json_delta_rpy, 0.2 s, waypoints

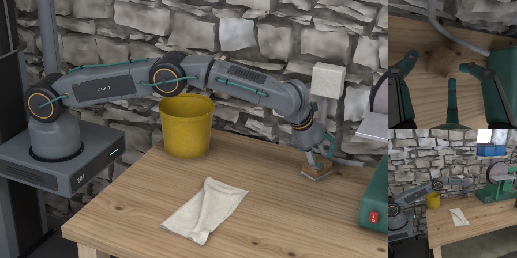R 808 223 70, 28 44 -86, 89 -44 6, 66, tips 0 -77 146, 20 12 147, -20 12 147. Camera 1180 -1267 969, -40 78 -48, 89 46 0

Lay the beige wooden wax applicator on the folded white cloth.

{"arm": {"position": {"x": 13.3, "y": 6.9, "z": -35.0}, "rotation": {"roll": -1.2, "pitch": 0.2, "yaw": -0.9}, "thumb": {"thumb_x": 0.0, "thumb_y": 0.7, "thumb_z": 0.4}, "index": {"index_x": -0.1, "index_y": 0.1, "index_z": 0.0}, "middle": {"middle_x": 0.6, "middle_y": -0.6, "middle_z": 0.0}}}
